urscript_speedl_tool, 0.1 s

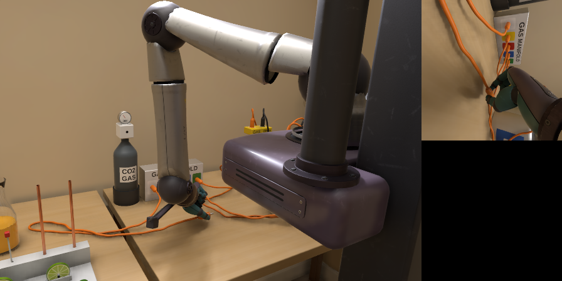R 1 443 844, 63 71 32, -43 -3 90, 2, tips 14 36 123, 16 61 124, 7 45 63, -10 42 56, -22 41 51. Base. Camera 1253, 1 25 97, 100 -4 0

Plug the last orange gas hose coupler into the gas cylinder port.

speedl(in_tool([-0.097, 0.050, -0.195, -0.54, 0.05, -0.36]), a=5)
rq_move(255)
set_thumb([-0.011, -0.065, 0.030])
set_index([-0.010, 0.060, 0.030])
set_middle([0.000, 0.000, 0.000])
set_ring([0.000, 0.000, 0.000])
set_little([0.000, 0.000, 0.000])
set_base([0.000, 0.000, 0.00])
